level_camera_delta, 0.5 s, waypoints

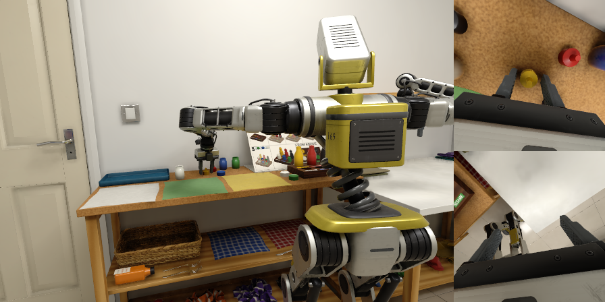R 716 109 1018, 0 100 0, 98 0 -22, 110. L -117 284 1237, -10 97 24, 91 0 40, 46. Base. Camera 301, -1 15 99, 100 4 0

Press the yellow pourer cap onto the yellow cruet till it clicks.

L500500500500500501454 B500500500
